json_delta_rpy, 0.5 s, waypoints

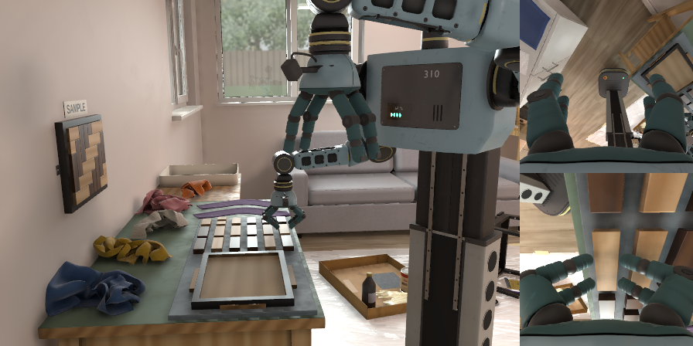R 103 -458 25, 0 0 -100, 77 -64 0, 29, tips 19 -22 109, 19 23 109, -19 23 109, -19 -23 109. L 560 109 396, 0 0 -100, 0 -100 0, 112, tips 19 66 131, 19 -66 131, -19 -66 131, -19 66 131. Camera 1074 537 491, -65 -74 -20, -75 66 -2

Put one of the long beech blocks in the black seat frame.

{"right": {"position": {"x": 0.0, "y": 0.0, "z": -10.6}, "rotation": {"roll": -0.1, "pitch": 0.0, "yaw": 0.0}, "grip": 0.24, "thumb": {"thumb_x": 0.0, "thumb_y": 2.5, "thumb_z": 0.0}, "index": {"index_x": 0.0, "index_y": -2.4, "index_z": 0.0}, "middle": {"middle_x": 0.0, "middle_y": -2.4, "middle_z": 0.0}, "ring": {"ring_x": 0.0, "ring_y": 2.5, "ring_z": 0.0}}, "left": {"position": {"x": 0.1, "y": 0.1, "z": -0.1}, "rotation": {"roll": 0.0, "pitch": 0.0, "yaw": 0.1}}}
